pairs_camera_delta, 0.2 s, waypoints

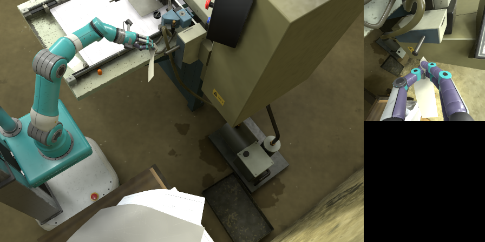R -126 -307 1426, 85 17 50, 53 -35 -77, 0, tips 0 -5 123, 10 -1 124, -10 3 125. Camera 2163, 8 -40 -91

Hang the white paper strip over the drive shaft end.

position x=+3 y=+0 z=+2 rotation rx=+2.3 ry=-1.8 rz=-6.7 grip=+1 thumb thumb_x=+0 thumb_y=+12 thumb_z=-6 index index_x=+0 index_y=-8 index_z=-4 middle middle_x=+0 middle_y=-10 middle_z=-5
